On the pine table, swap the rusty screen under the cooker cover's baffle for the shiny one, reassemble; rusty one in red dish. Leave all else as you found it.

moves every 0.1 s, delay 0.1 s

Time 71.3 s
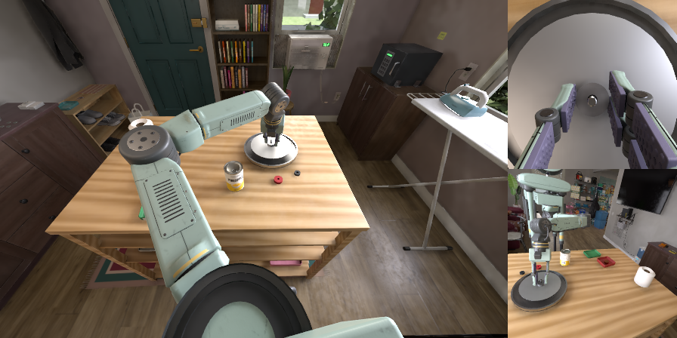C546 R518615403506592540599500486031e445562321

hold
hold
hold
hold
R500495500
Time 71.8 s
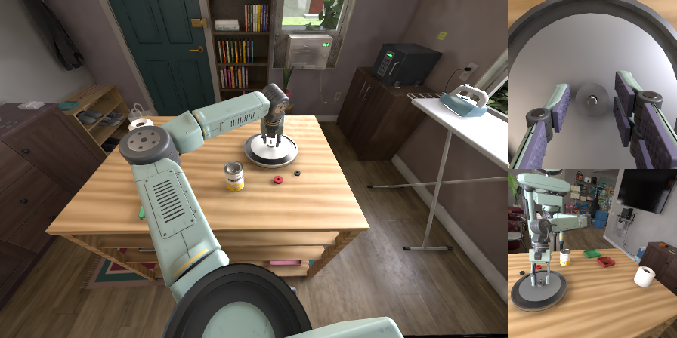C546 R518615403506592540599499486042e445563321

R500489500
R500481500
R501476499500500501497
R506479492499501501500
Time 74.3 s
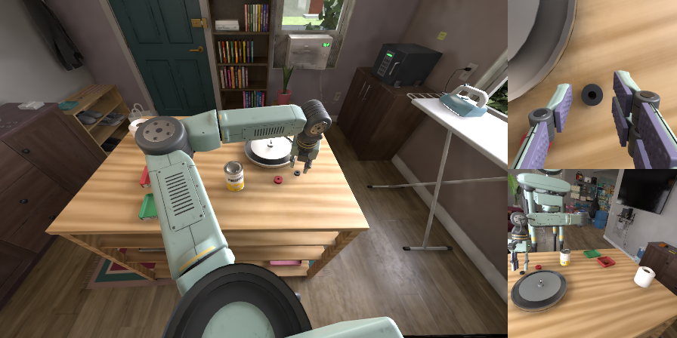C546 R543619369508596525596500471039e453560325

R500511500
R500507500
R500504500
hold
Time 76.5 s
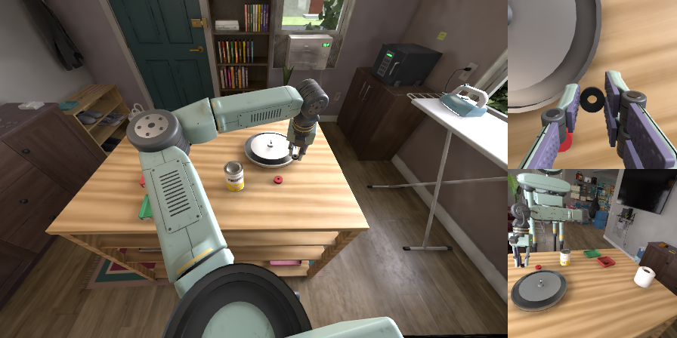C546 R538607377506596526597500476023e452555323

R467498546500495500500
R471501542501495500500
R476502536501496501500
R483502525501497501500
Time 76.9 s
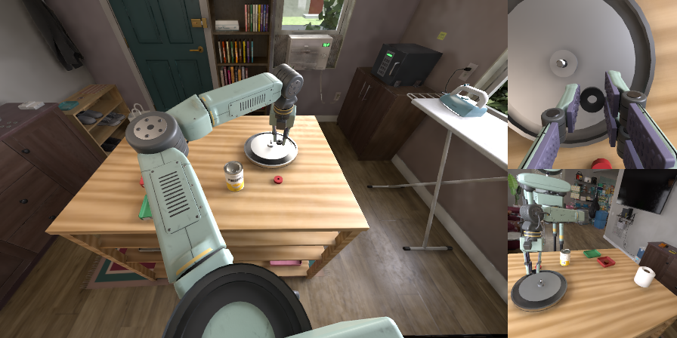C546 R524605396505597525599499483023e451556324

R488502516
R493503509501499500500
R498504504
R500503501
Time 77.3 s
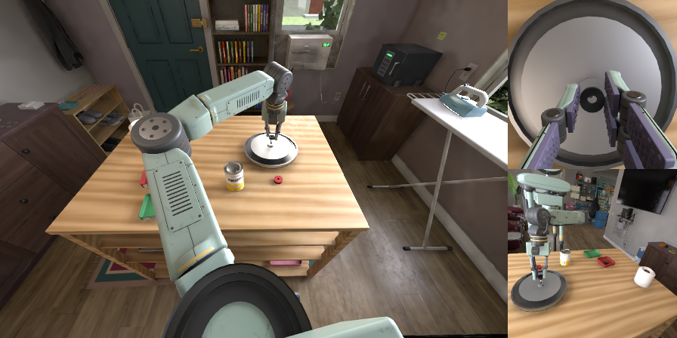C546 R519606404504596526599500486023e452557325

hold
hold
hold
R500502500
R499504500
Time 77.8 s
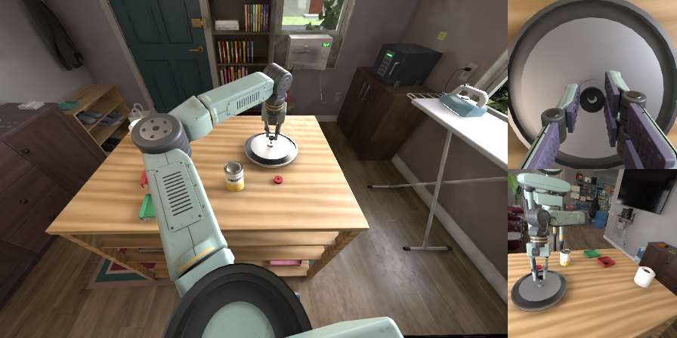C546 R519607404504596526599500486023e452558325

R499505500
R500505500
R501505500
R500505500
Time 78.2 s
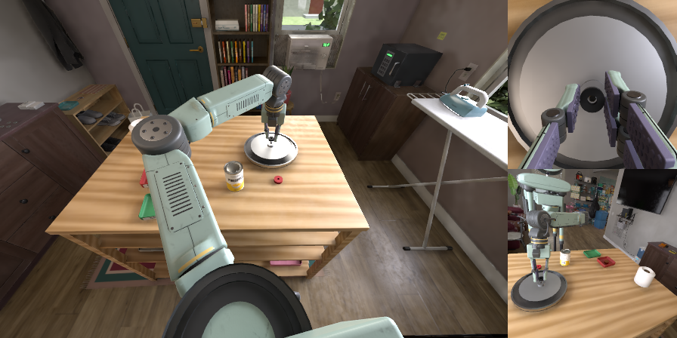C546 R518608404504596526599500486023e452558325

R500505500
R500505499
R500505499
R500505500
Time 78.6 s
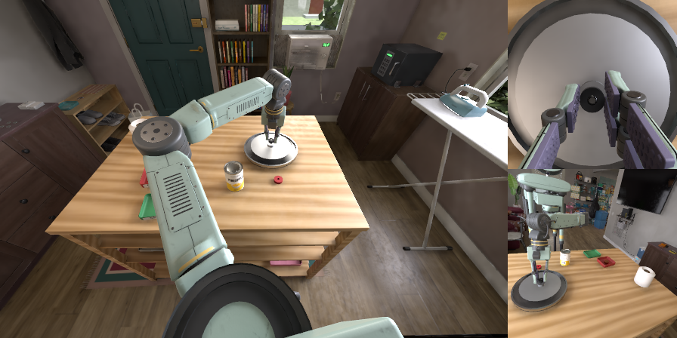C546 R518611404504596526599500486023e452559325

R500505500
R500505500500500500510
hold
hold
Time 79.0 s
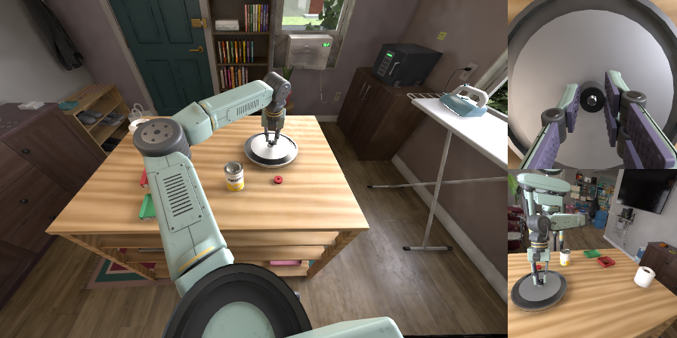C546 R518613404504596526599500486024e451560325

R500500500
hold
hold
R500496500
R500490500
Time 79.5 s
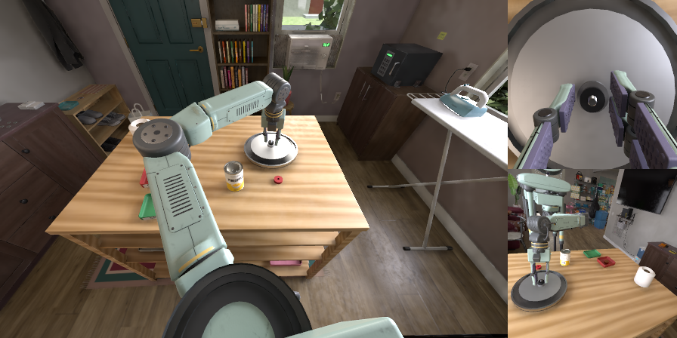C546 R518613404504596526599500486033e451561325

R500484497499497499500
R501481492498493498515
R502485481496484497500
R504491468494476495500
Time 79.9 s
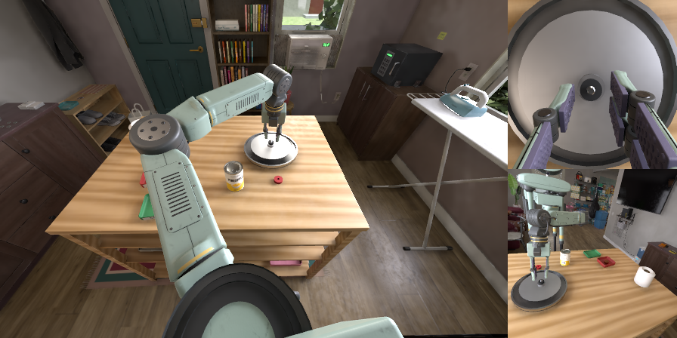C546 R519606402504597525600498493036e451558324

R505496458493469494500e489495492
R504498455492467494500
R505500452491465495500
R505502452491465496500
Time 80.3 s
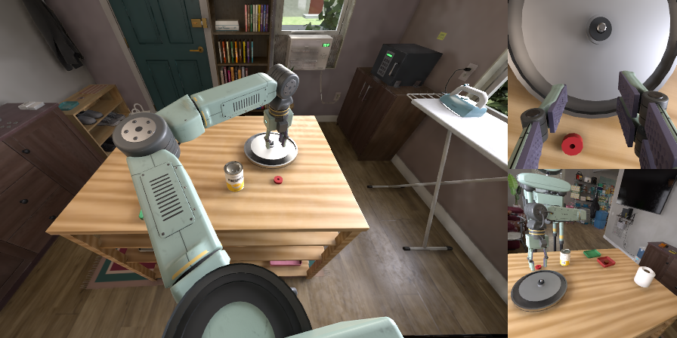C546 R520605384503599517592491537048e447555321

R506506453491464497500
R504511454491464498500
R503518462492468499500
R503522472493472499500
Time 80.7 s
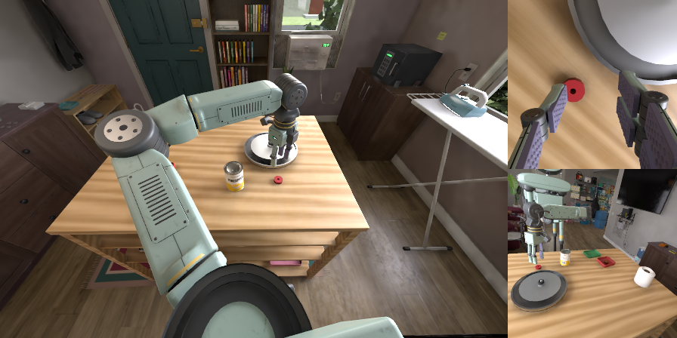C546 R523608365501600506562495578048e444552317

R502521484495479500500
R501518492497485500500
R500512497498492500500
R501507499
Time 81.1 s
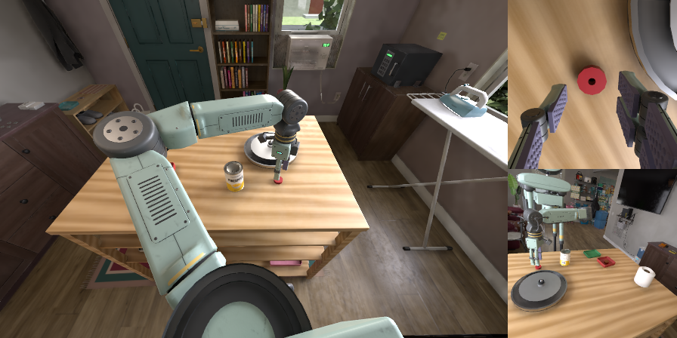C546 R523616359500600501538499592048e443552317

hold
R500501500500500500500
hold
hold
R500503500
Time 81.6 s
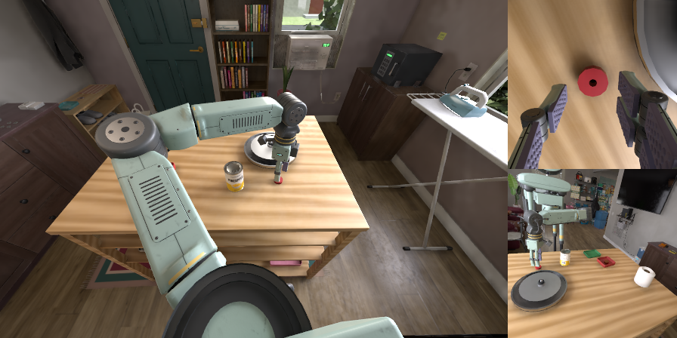C546 R523617359500600500537500593048e443553317

R500507500
R500513500
R500516500
R500515500
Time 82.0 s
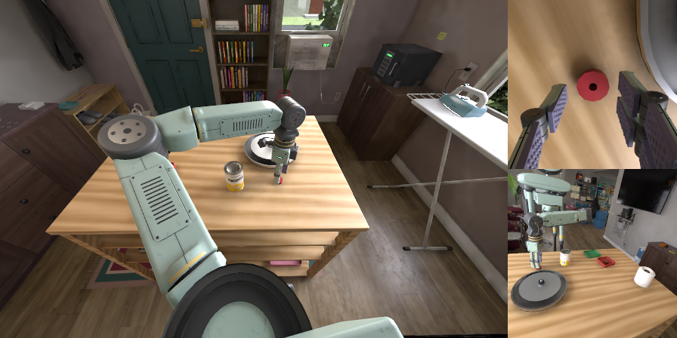C546 R523621359500600500537500593048e443554317

R500511501
R500507500
R500504500
R500502500
